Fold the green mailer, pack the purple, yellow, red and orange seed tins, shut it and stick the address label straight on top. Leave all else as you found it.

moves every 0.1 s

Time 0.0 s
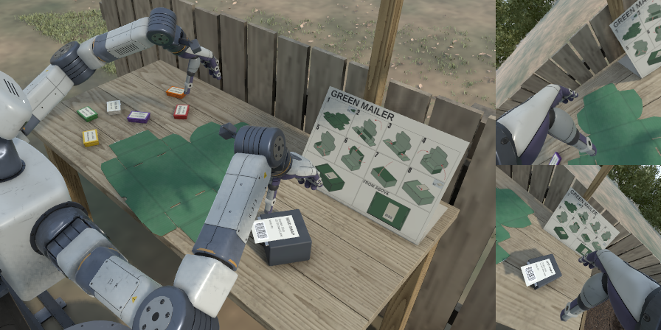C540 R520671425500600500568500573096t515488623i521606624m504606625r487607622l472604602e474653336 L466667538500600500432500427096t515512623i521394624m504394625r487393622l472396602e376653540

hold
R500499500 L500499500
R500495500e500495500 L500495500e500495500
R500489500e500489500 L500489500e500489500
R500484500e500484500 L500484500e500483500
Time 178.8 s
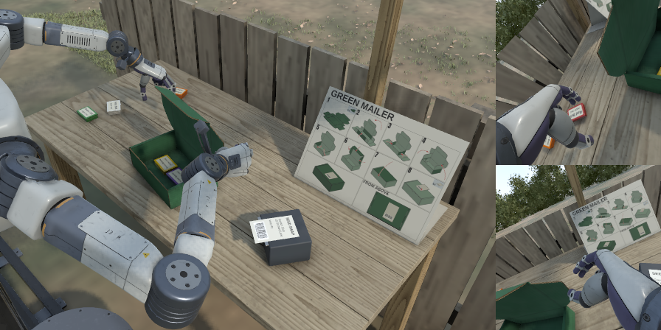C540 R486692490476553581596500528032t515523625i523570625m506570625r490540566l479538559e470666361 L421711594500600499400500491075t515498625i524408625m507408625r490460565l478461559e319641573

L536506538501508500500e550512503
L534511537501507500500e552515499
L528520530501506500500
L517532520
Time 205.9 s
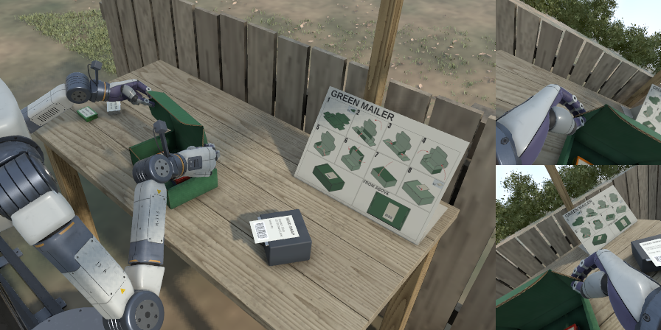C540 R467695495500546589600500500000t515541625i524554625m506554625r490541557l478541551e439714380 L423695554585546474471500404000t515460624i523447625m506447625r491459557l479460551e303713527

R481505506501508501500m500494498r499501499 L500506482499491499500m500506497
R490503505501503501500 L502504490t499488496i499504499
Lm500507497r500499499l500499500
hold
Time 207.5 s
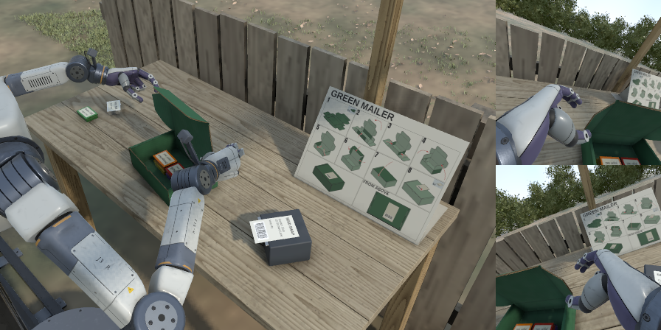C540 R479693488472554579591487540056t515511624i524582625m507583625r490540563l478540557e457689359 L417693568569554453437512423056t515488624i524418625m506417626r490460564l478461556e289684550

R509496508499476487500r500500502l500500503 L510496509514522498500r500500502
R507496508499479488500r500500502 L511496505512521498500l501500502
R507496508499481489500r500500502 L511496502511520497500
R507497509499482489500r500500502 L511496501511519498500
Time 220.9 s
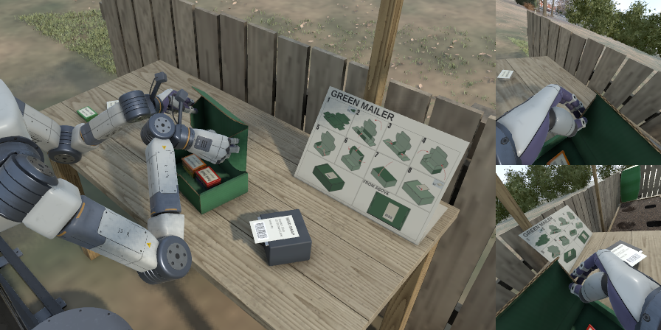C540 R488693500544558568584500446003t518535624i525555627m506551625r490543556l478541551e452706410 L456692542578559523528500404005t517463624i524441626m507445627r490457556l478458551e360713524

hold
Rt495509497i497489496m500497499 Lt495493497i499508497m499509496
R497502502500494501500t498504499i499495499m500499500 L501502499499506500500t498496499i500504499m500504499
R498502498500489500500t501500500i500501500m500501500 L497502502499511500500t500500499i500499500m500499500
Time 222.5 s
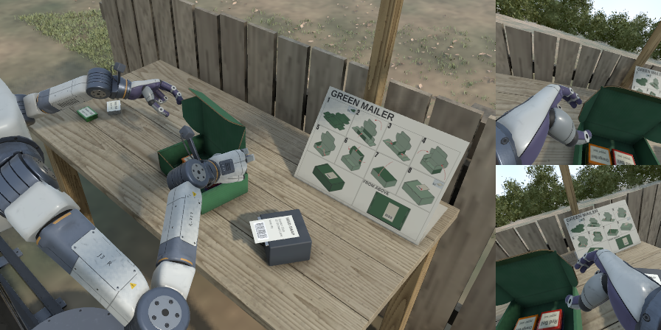C540 R487693482489561579596486524057t515511625i524583625m507583625r490540565l478540558e459684358 L440693549572560466450512414056t515489625i523417625m506417625r490460566l478460558e316699550

R518498498499475490500r500501501l501500501 L501498520510526498500l501500501e480454531
R517497500499477491500 L504497517510524498500
R515497503499480492500 L506498514509521498500
R513497504500484493500l500499501e515469506 L507497512507517498500l500501501
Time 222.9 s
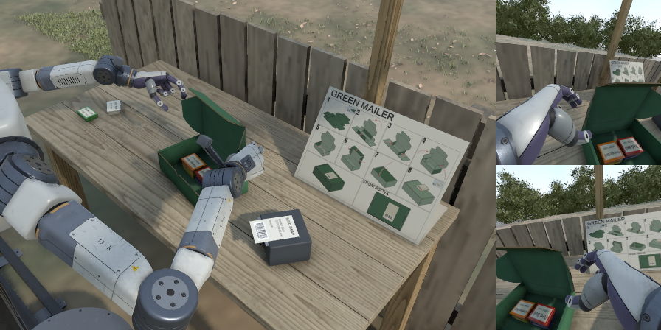C540 R493692483472564571581475554057t515511625i524583625m507583625r490540566l479540559e466667354 L441692555560564452425524438056t515489625i523418625m506417625r490460566l479460559e311681562

R511498505500486494500e513477509 L508498509505514499500
R510498505499488495500e509490510 L508498507505513499500
R509498507499487495500e506506514 L509498506506514499500
R510498509499482493500e505518520 L512498508507518499500
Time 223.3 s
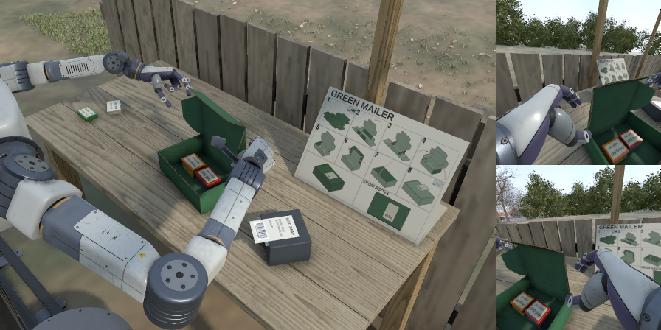C540 R497691485464568564567470568057t515511625i524583625m507583625r490540566l478539560e470663359 L444691558550568446415529457056t515489625i523418625m506417625r490460566l479461560e317677565

R512497512499478491500 L515497509509522498500
R513496514499476490500 L518496509510525498500
R513496515499475490500 L520496508511526498500
R508496519499476490500 L522496503510525497500
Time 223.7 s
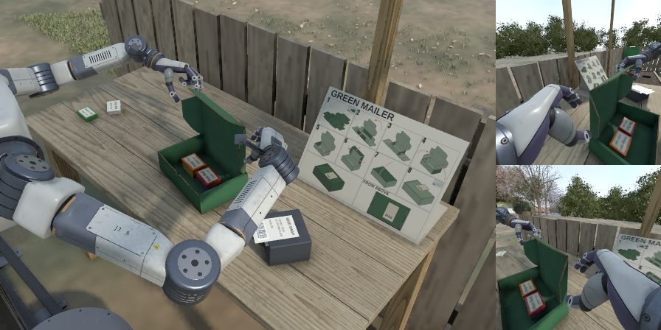C540 R502690490454574549534464587057t515511625i524583625m507583625r490540566l478539560e474671374 L451690561532574441407536495056t515489625i523418625m506417625r490460566l479461560e335680564

R502496523499478491500 L523496496509523498500
R492498524500486494500 L521498486506515499500
R485499523500495497500 L518499479503506499500
R487499514 L510500483
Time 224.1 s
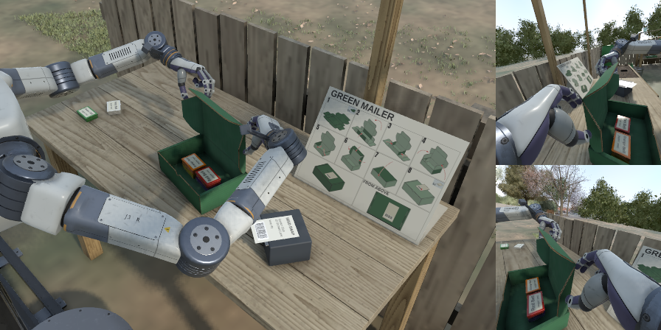C540 R499689500452578540516463591056t515511625i524583625m507583625r490540566l478539560e477672390 L459689555522578441408537515056t515489625i523418625m506417625r490460566l479461560e352678562

hold
R499501500
hold
hold
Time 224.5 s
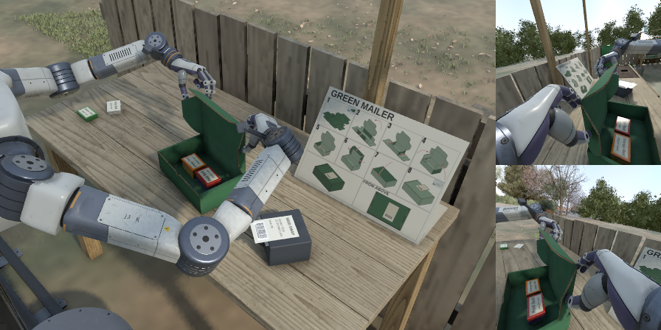C540 R498689500452578540516463591056t515512625i524583625m507583625r490540566l478539560e477672390 L460689554523578442408537514056t515489625i523418625m506417625r490460566l479461560e352678562

R500500500
R497500501 L500499497
R492500504 L501499492500499501500
R488500507500499501500 L501500489
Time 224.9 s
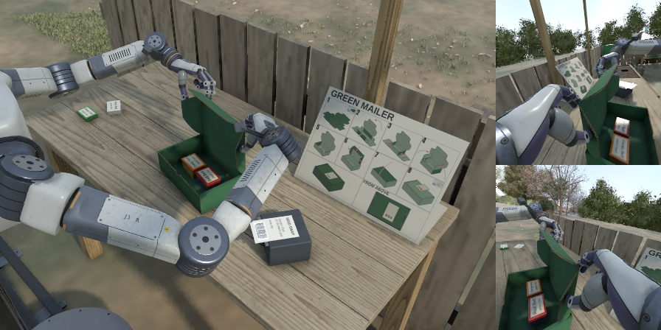C540 R496689501452578540517463591057t514511625i524583625m507583625r490540566l478539560e477673390 L460689552523578442408537513057t515489625i523418625m506417625r490460566l479461560e352678562

R486500509 L502501487
R485501508500500499500e500499499 L504501487
R484503505502500497500t501501499e499500493 L505501487
R484505500504500494500t501506500i500497500m500497500l500500499 L502501487501500498500
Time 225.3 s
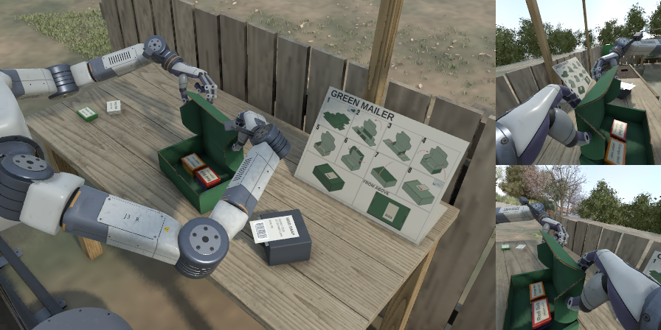C540 R490690504454578541515461591059t515509624i523583625m507583625r490540566l478539560e477673389 L461689547523578442408537514059t515492625i523418625m506417625r490460566l479461560e352679561

R482509495506500492500t501513499i500494500m500494499r500500497l501500497 L498503486503500496500t500497500e490505501
R485509493506500493500t500517499i500492500m500493499 L493505487504500494500t500495500e484507501
R491506495t500510499i500494500m500497499r500500497 L489508488505500492500t500494499
R497503499t499505500i500493500m500498500r500500497l501501497 L490508492504500493500t500493499
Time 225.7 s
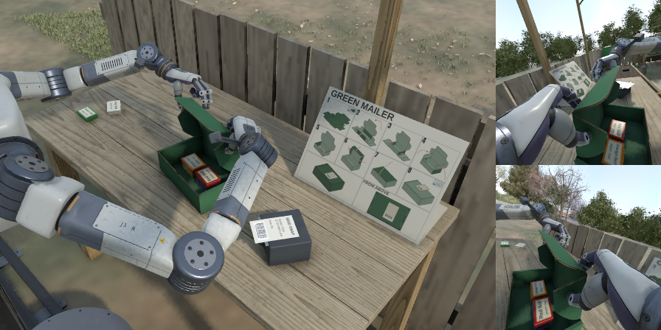C540 R485692502460579547512454588047t515517624i523581625m507577624r490540563l479539557e474675383 L458692542530579447412544516057t514489624i523418625m506417625r490460566l479461560e346682561

Rt500501500i500495500m500500501 L495505496t501494500
R500502501t499500500i500496500m500501501r500500497 L499502499501500499500
Rt499500500i500498500r500501498l500501499
Rt499500500m500502500r500501499 L501501499t502498500
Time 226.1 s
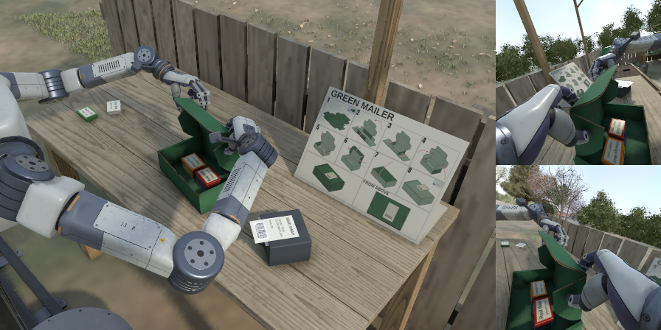C540 R485692502460579547512454588049t515514624i523580626m507577625r490541560l479540554e474675383 L457692541531580448413545517054t514487624i523418625m506417625r490460566l479461560e343684561

Rt499500500r500501501l500500501 Lt502499500
Ri501499500r500500502l500499502
Rm500501500r500500503
Rt500501500l500499502 Lt502500500
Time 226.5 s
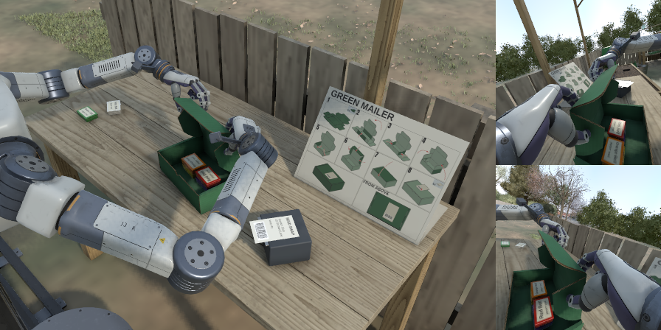C540 R485692502460579546512454588051t514513624i524580626m507579625r491541562l479540556e474675383 L457692541531580448413545517055t515487624i523418625m506417625r490460566l479461560e343684561

Rt501500500i500499500
Rr499500501
R496505498502500497500l500500501 L497504497501500498500t502500501
R490511493505500493500t500501500r500499501 L490510493505500493500
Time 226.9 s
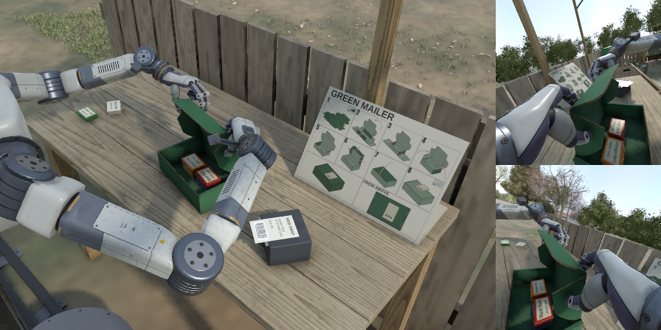C540 R485693501462579548510452587053t515512624i524580626m507579625r490541563l479539557e474676382 L456693540533580449414547518056t515489624i523418625m506417625r490460566l479461560e343684561

R485515490507501490500 L485515491507500490500
R484517489508501489500 L484517490508500489500
R485520490509500488500r500500501 L486519490508500488500
R488522492509500488500 L489521491508500488500t500499500
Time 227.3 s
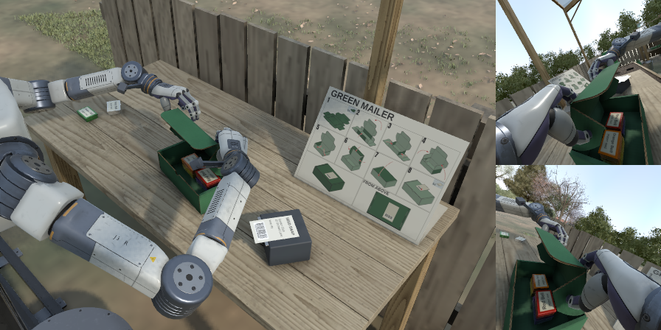C540 R479700497476578557502441581053t514512624i524581626m507579625r490540564l478539558e469681374 L450700537546578459423558524056t516489625i523418625m506417625r490460566l479461560e332691558

R489524492509500488500t501501500 L491523493509500488500
R490524493509500487500l500500501 L492523493509500488500
R493520496507500490500 L494518494507500490500
R497510499504500495500 L498509498t499498499
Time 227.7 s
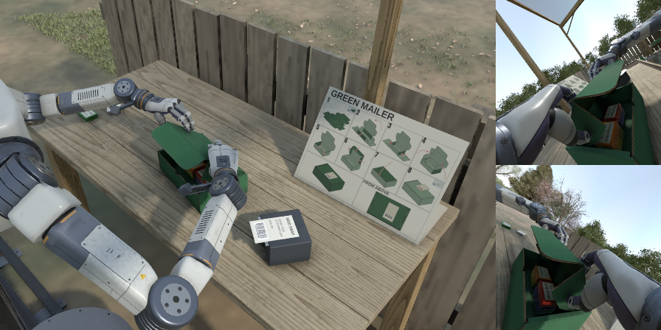C540 R476708495488574566493433574053t515512624i524581626m507579625r490540565l478539558e462690369 L447708534558575468432566531057t516489625i523418625m506417625r490460566l479461560e325699552

hold
R501502501
hold
L500500500
Lt499498500
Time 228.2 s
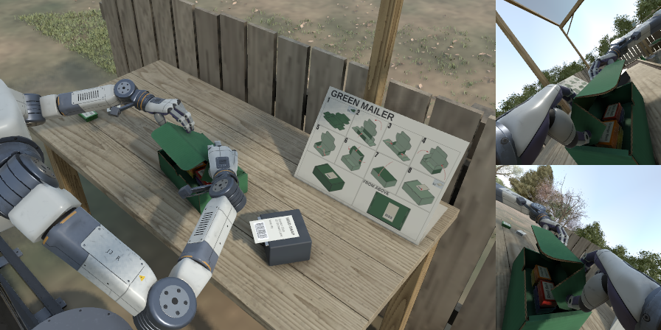C540 R476708495488574566492433574053t515512624i524581626m507579625r490540565l478539559e461691368 L447708535558575468432567531057t515489624i523418625m506417625r490460566l479461560e324699551

R501501499 L500497500501500505500
R501501497 L498489500502498516500
R502501495 L496483501503496525500t500498501
R502501493500499499500e499498495 L495481502504494529500t501498501
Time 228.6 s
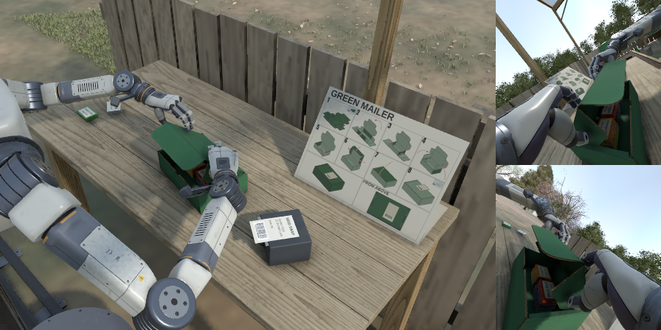C540 R476708494488574566492433574054t515512624i524582626m507579625r490540565l478539559e460690368 L446705535543586471420551531056t514488624i523418625m506417625r490460566l479461560e327689559

R502501494e499498496 L495483501504492529500
Re499499498 L497484499502490528500t501501500
L499486496501487527500
L501487493500485526500
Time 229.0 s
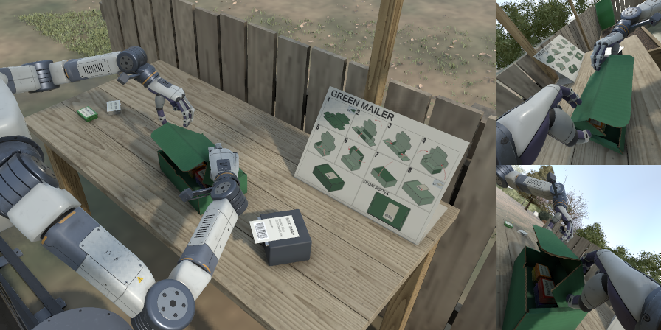C540 R476709493488574566491433574053t515513624i524583626m507579625r490540565l478539559e460690367 L443699535508597479403512520056t515488625i523418625m506417625r490460566l479461560e338676566

L502489491500483525500
L502490489500482524500
L505491485502480521500
L510493478505478515500
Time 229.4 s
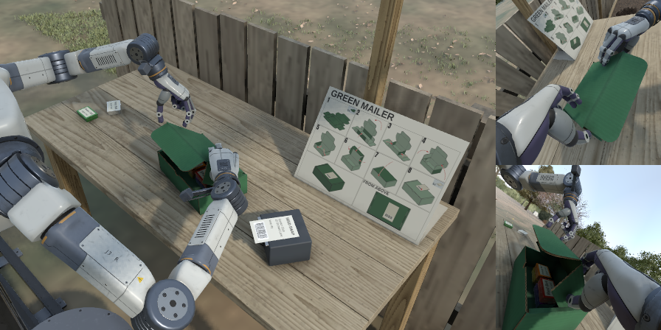C540 R476709493488574566491433574053t515513624i524583626m507579625r490540565l478539559e460690367 L443694530480595478403478493056t515489625i523418625m506417625r490460566l479461560e354668565

L514496473508477509500
L516497470509477506500
L514498470511478501500
L509499472513482492500
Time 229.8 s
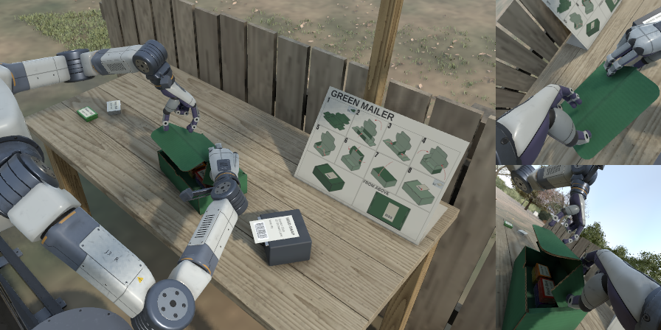C540 R477709493488574566491433574053t515513624i524583626m507579625r490540565l478539559e460690367 L449693518478596483413473459056t515489625i523418625m506417625r490460566l479461560e370664559

L503500475515486485500e514498492
L499503479515489482500
Rt500498500i499500500m500503500r500500501l501500501 L499507484511493485500
L500513491505497492500
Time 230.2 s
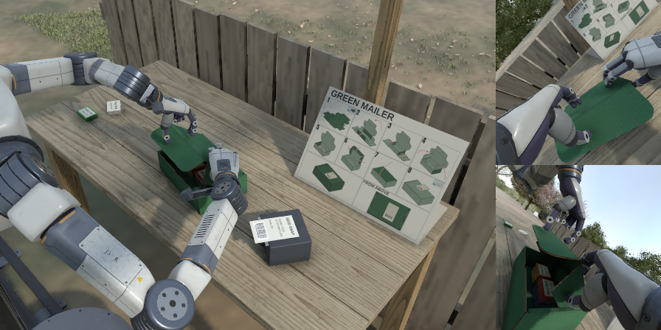C540 R477709492488574566491433574053t515513624i524582626m507580625r490540565l478539559e460690367 L450694510502600501419503442056t515489625i523418625m506417625r490460566l479461560e375665556

L500513498
L500507501
hold
Ri501499499
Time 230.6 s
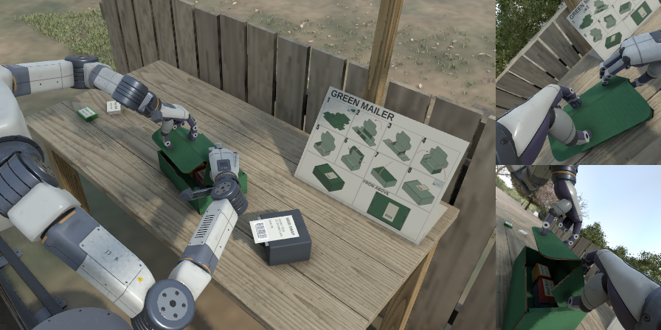C540 R477709492488574566491433574056t515512624i523583626m507582625r490540566l479539559e460690367 L450698509504600502419505441056t515488625i523418625m506417625r490460566l479461560e374667556

Ri501498499
hold
Ri500498500
L500501501
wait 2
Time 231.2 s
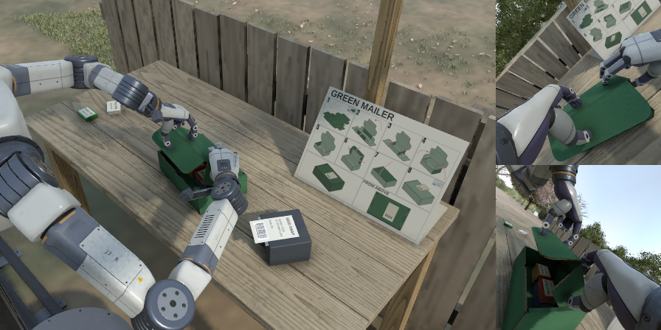C540 R477709492488574566491433574056t515511624i524583625m507582625r490540566l479539559e460690367 L450698510504600502419505441056t516489625i523418625m506417625r490460566l479461560e374667556

hold
R506491495499501501500t500498500i500501501m500502500
R512483493496501501500 Lt499501500
R517484500486499500500e521475509
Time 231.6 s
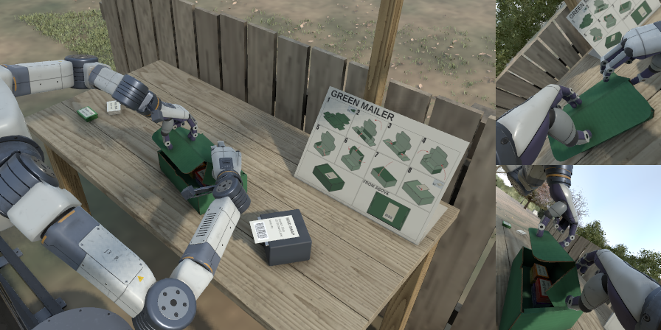C540 R479705491488576564492435575058t515510624i524583626m507583625r490540566l479539559e462687365 L450698510504600502419505441056t516489625i523418625m506417625r490460566l479461560e374667556

R519492511475498500500i500501500e531470528
R522497518469499500500 Lt499500499
R522499520468499499500
R521500520469498498500
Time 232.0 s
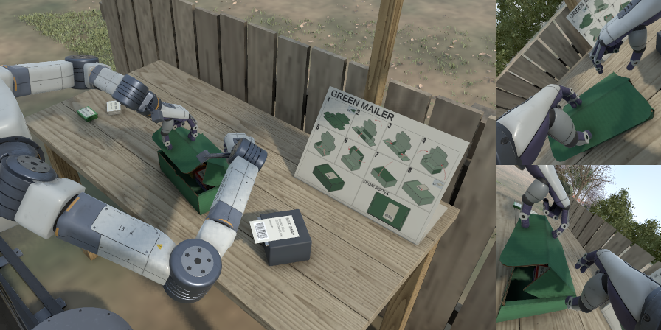C540 R488704495487595529490470595060t515510624i524584626m507584625r490540566l479539559e475674382 L451698510504600502419505441057t515489624i523418625m506417625r490460566l479461560e374668556

R520501522469497498500
R519508529471494496500
R516516537476490494500 Lt499500501
R509525542488484492500
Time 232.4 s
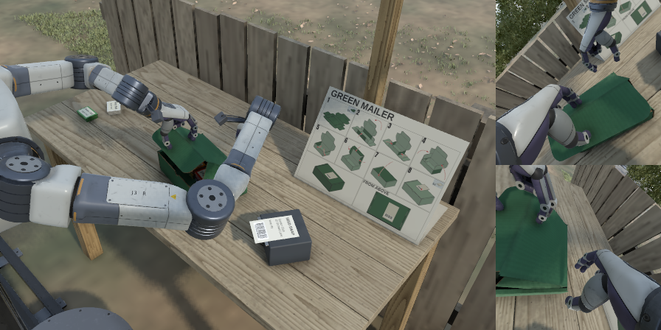C540 R496708506491599487481511598060t515510624i524584626m507584625r490540566l479539559e479665413 L451698510504600502419505441057t515489624i523418625m506417625r490460566l479461560e374668556

R502531543499480491500
R493535539505480493500 Lt500499500
R484534534508484496500
R477530525508489500500
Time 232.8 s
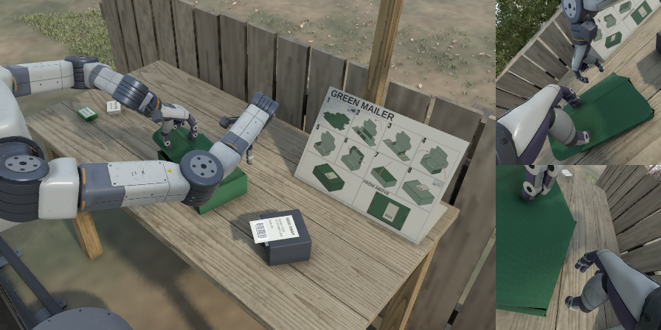C540 R494721522503599489457511590060t515510624i524584626m507584625r490540566l479539559e471668434 L450698510504600502419505441056t514489624i523418625m506417625r490460566l479461560e374668556

R473524515507493501500
R474517506504496501500e498513493
R478510500
R487503498
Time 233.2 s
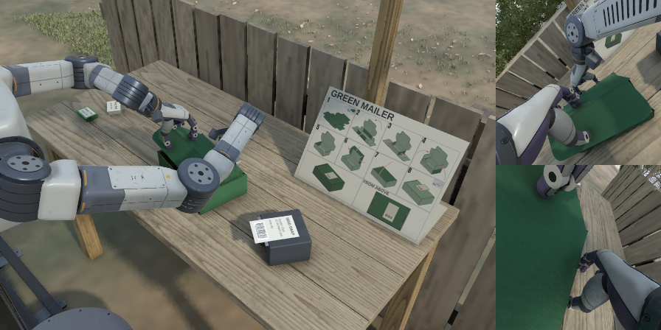C540 R484728526503600495451506587060t515510624i524584626m507584625r490540566l479539559e469673434 L450698510504600502419505441056t514489624i523418625m506417625r490460566l479461560e374668556

hold
Lt501499500
hold
Rt502500500 L500501500501500499500t501498500
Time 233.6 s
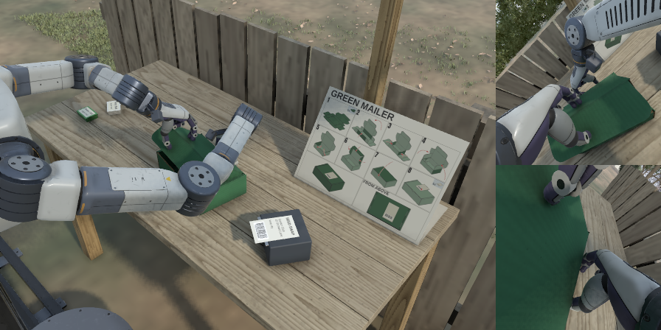C540 R483729526503600495451505587060t514509624i524584626m507584625r490540566l479539559e469674433 L450698510504600502419505441057t515490624i523418625m506417625r490460566l479461560e374668556

Ri500500499 L500504500505500494500
L500508499509500488500
L500511499510501486500t501497500e494506501
Rt502500500 L501514500510501486500
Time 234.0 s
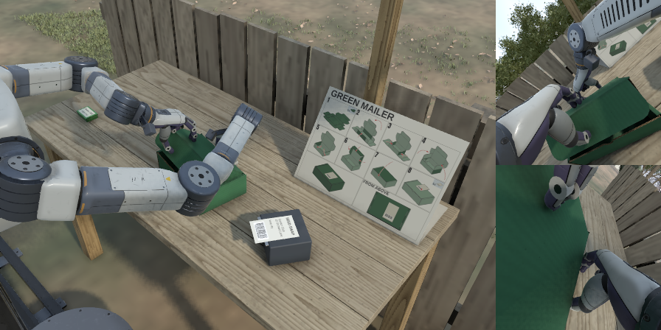C540 R483729526503600495451505587060t514509624i523584625m507584625r490540566l479539559e469674433 L451701510520597514421524444056t514489624i523418625m506417625r490460566l479461560e373670556

R500501500 L503518502508500490500
Rt503500500 L505521503504500494500t502498501
Rt503500501i501501501 L508521506501500498500
L510519508499500501500
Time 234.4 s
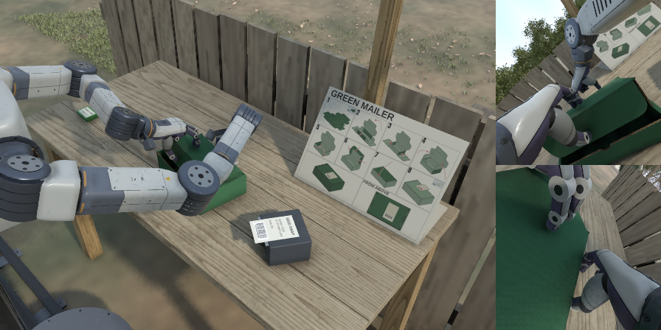C540 R483729526503600495451505587060t514509624i524584625m507584625r490540566l479539559e469674433 L453709511527595519423532445059t514492625i523418625m506417625r490460566l479461560e370674555

L508513506
Rt503500500 Lt502494500
Rt502500500 Lt502493500
R499501500t501506500i500497500m500497500r500500499l500500499 Lt502492500
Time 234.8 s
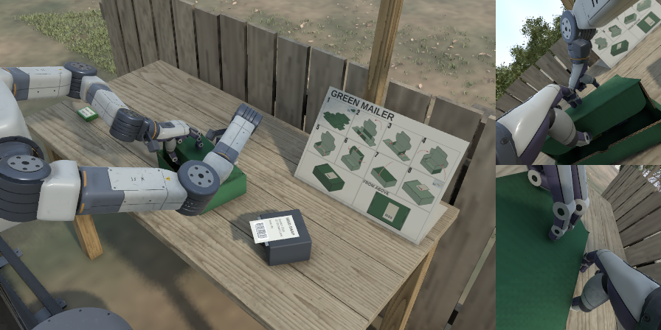C540 R483729526503600495451505587061t514509625i524585626m507584625r490540566l479539559e469674433 L454711512525595518422531445059t515492625i523418625m506417625r490460566l479461560e370675555

Rt501513499i499493499m499494499r500500497l500500497 L502501502500499500500t502492500
Rt501515499i499493499m499494499 Lt502491500
Rt502509499i500495500m500497500r500500497 Lt502491499
Rt501502500i500499501m500501501r500500497l501501498
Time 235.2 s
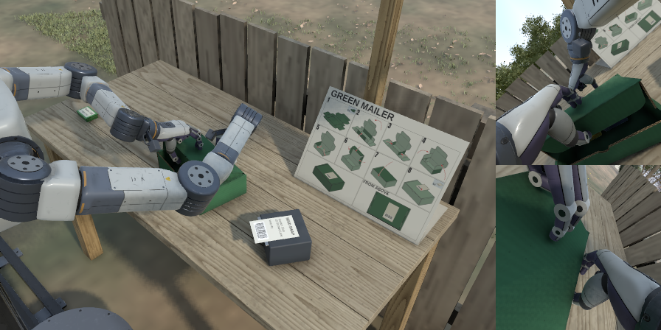C540 R483729526502600495451505587043t514521624i523580625m506578624r490540563l479539557e469674433 L454711512525595518423531444057t515489624i523418625m506417625r490460566l479461560e370675555

Rt501496500i501501500m500503500l501501498 Lt502492499
Rt501494500i501502500m500503500r500500497l501501498
Rt501494500m500503500r500501498l500500498
Rt501494500i501502500 L500503500502500498500t501494500
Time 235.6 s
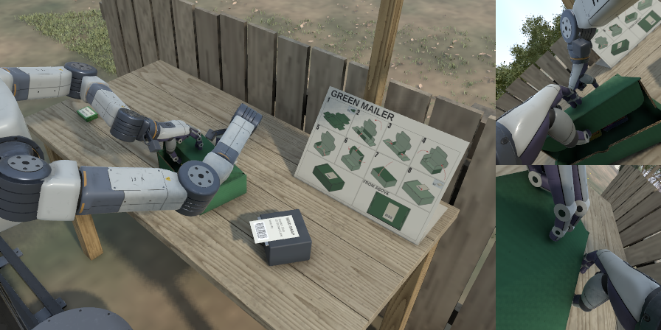C540 R483729526502600495451505587050t514516624i523581625m506582625r490541560l479540554e469674433 L455711512525595518423531445055t516488624i523418625m506417625r490460566l479461560e370675555

Rt501495501i501502500r499501501l500500501 L498509499505500493500e498504499
Rm500501500l500500502 L496513497507500490500
Ri500502500r500500503l500500503 L495514496508500489500t501496501
Rt502497500m500501500 L495512496507500490500
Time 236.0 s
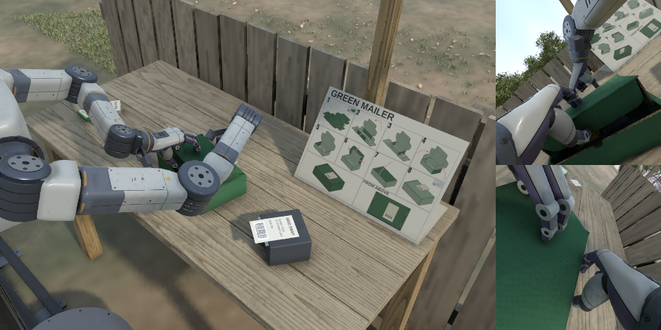C540 R483729526502600495451505587054t514513625i523582625m506583625r490541562l479540556e469674433 L453715511538589527428546449054t516487624i523418625m506417625r490459566l479461560e369678554

Rr500499502 L497506498t500497500
Rl500499501 Lt500497500r500501500
Rr500500501
Rr500500501l500500501 Lt500497500
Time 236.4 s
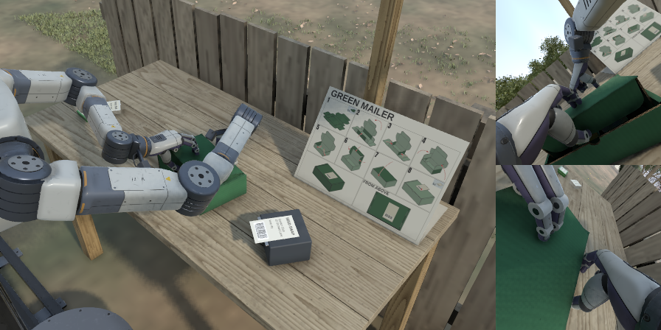C540 R483729526502600495451505587056t514512624i523582625m506583625r490540563l478539557e469674433 L452716511540587528429549449055t516488625i523418625m506417625r490460566l479461560e368680554

Rt501498500 L499499499498500503500
Rr500500501 L496496497493499510500
Ri501501500 L494494495489499516500e504491503
L493495493487500518500e505490502
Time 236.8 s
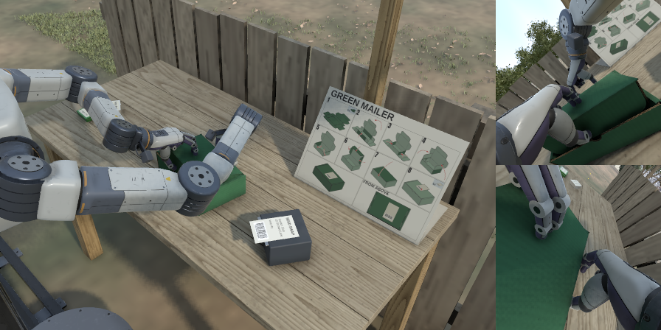C540 R483729526502600495451505587058t515511624i523583625m506583625r490540564l478540558e469674433 L450714509525595518423531444060t515489625i524415625m506413626r490460566l479461560e369678554

Rt501498500i500501500m500501500r500500502l500500501 L493497493486500519500t500495499i500504500e505492501
Ri500501500 L494500494486500519500t500493499i500505500m500507499r500499498l500499498e505494500
Rt500499500 L495503496488501515500t500494499i500505500l501499498
Rl501500501 L497503497493501508500t500493499i500505500m500508499r500500497l501500497
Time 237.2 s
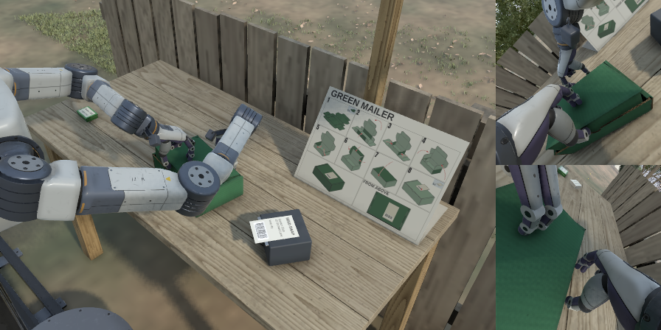C540 R483729526503600495451505587060t515509624i524584625m506584625r490540566l478540559e469674433 L447714506502600501419503442052t516484624i524419625m507415625r490459564l479461558e371675554

L498503499498500503500t500492499i500505500m500507499r500500497l501500497
Li500505500m500507500r500500497
Lt500497500i500504500m500505500r500500497l500500498
L500500500500500500500r500500497l500499498
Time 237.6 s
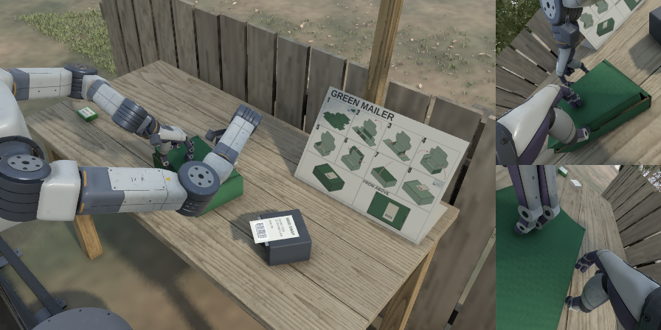C540 R483729526503600495451505587060t515509624i524584625m506584625r490540566l479540559e469674433 L447714506502600501419502442047t516482624i524420625m507418625r490460561l479461555e371675554

Lt500497500r500499498
Lt500496500i500503500m500504500
Li500503500
Lr499499499
L500502500499500501500r499499500
L499508499496500506500t500498500r500500501l500500501
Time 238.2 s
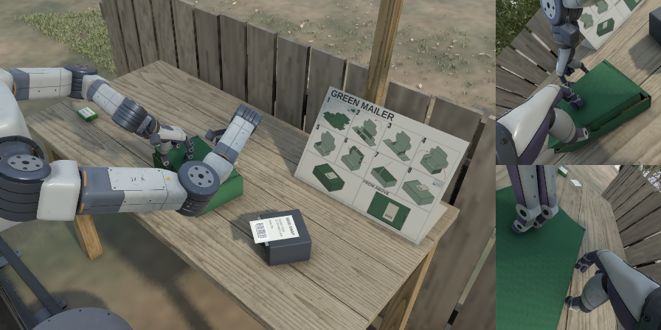C540 R483729526503600495451505587060t515509624i524584625m506584625r490540566l479540559e469674433 L447714506501600500419501442044t516482624i524423625m507421625r490459559l479460554e371675554

L498515498493500510500i500501500m500501500r500500502
L498517498493500510500t500504500i500497500m500498500r500500502l500501502
L499514499495500507500t499509500i500495500m500496500r500501505l500501504
L499508500i500494500m500496500r500501505
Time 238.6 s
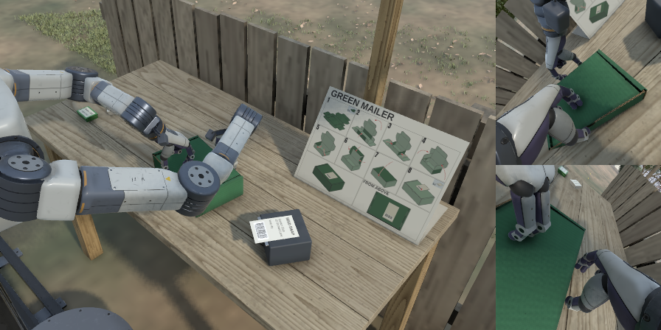C540 R483729526503600495451505587060t515509624i524584625m506584625r490540566l479540559e469674433 L446719505490599492419487442049t515485624i524422625m507421625r490459563l478461557e371677553

Li500494500l501500504
Lt500502500i500494501m500497501r500500502l501500502
Li500494501m500497501
L501501501500500500500
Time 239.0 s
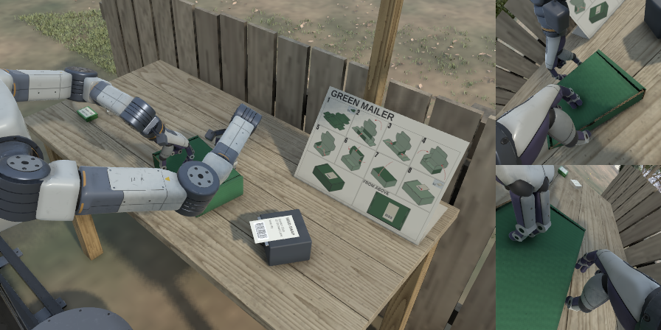C540 R483729526503600495451505587060t515509624i524584625m506584625r490540566l479540559e469674433 L446719505490599492419487443054t515489624i523420625m506419625r490460566l479461560e371677553

Li500493500
Lm500497501
Li500494500
hold
L501503502i501497500
